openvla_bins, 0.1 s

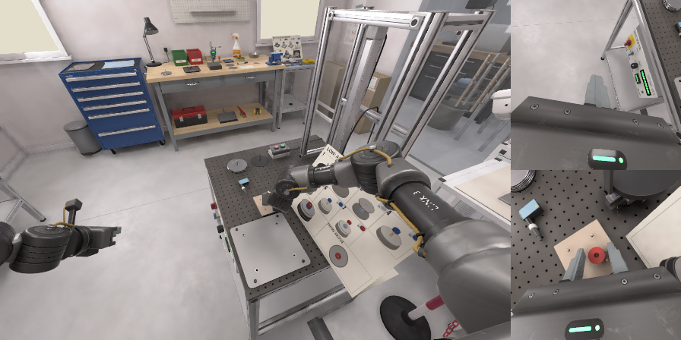R 81 127 859, -1 16 99, 100 -1 1, 40. L -427 185 609, 2 13 99, 100 2 -2, 0. Base. Camera 1479, 0 -76 -65

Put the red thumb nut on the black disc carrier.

128 129 129 128 128 128 117 128 128 128 128 128 128 0 128 128 128
